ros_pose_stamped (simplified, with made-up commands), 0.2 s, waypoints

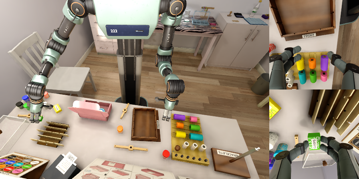R 413 -572 81, 20 -36 -91, 97 17 15, 25, tips 0 -20 145, 12 22 146, -12 22 146. L 405 230 126, 0 0 -100, -97 26 0, 66, tips 0 42 146, 12 -41 146, -12 -41 146. Base. Camera 836 29 817, -67 1 -74, 1 100 1
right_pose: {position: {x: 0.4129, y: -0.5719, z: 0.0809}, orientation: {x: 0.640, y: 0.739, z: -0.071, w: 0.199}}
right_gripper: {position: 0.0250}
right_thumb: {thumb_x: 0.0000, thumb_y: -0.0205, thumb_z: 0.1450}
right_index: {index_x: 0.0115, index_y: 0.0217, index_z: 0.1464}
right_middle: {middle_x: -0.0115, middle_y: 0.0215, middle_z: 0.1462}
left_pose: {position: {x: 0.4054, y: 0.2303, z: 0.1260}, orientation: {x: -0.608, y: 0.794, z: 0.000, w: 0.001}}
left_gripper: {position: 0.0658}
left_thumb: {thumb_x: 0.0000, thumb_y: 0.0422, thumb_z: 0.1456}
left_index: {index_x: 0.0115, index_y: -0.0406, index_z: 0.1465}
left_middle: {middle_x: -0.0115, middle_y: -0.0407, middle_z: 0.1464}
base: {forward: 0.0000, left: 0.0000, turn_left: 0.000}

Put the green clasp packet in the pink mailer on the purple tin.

right_pose: {position: {x: 0.3826, y: -0.5368, z: 0.0862}, orientation: {x: 0.580, y: 0.770, z: -0.036, w: 0.263}}
right_gripper: {position: 0.0105}
right_thumb: {thumb_x: 0.0000, thumb_y: -0.0126, thumb_z: 0.1424}
right_index: {index_x: 0.0115, index_y: 0.0153, index_z: 0.1449}
right_middle: {middle_x: -0.0115, middle_y: 0.0147, middle_z: 0.1443}
left_pose: {position: {x: 0.4062, y: 0.2303, z: 0.1257}, orientation: {x: -0.608, y: 0.794, z: 0.000, w: 0.002}}
left_gripper: {position: 0.0664}
left_thumb: {thumb_x: 0.0000, thumb_y: 0.0427, thumb_z: 0.1455}
left_index: {index_x: 0.0115, index_y: -0.0410, index_z: 0.1465}
left_middle: {middle_x: -0.0115, middle_y: -0.0411, middle_z: 0.1464}
base: {forward: 0.0001, left: 0.0000, turn_left: 0.000}
